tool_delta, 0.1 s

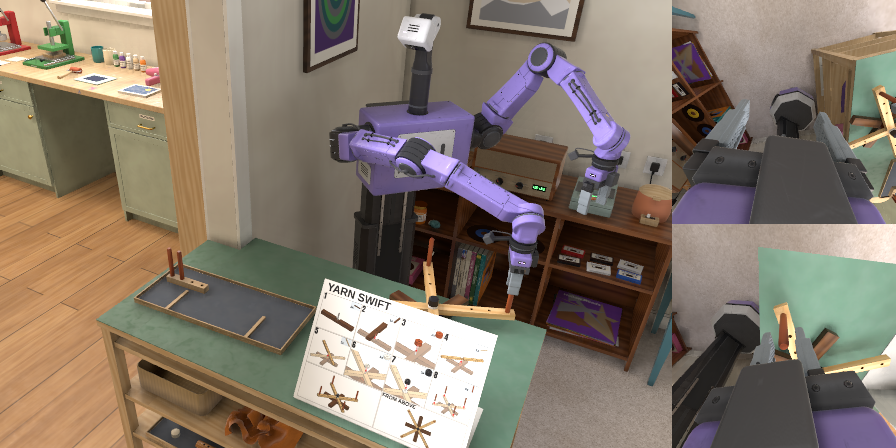R 517 923 1292, 0 100 0, -20 0 -98, 32. L 781 773 1504, 0 100 0, -78 0 -63, 94. Base. Camera 1075, 2 50 87, 100 -3 0

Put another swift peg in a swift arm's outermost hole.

R456515459500500515500 L499500500 B500500500
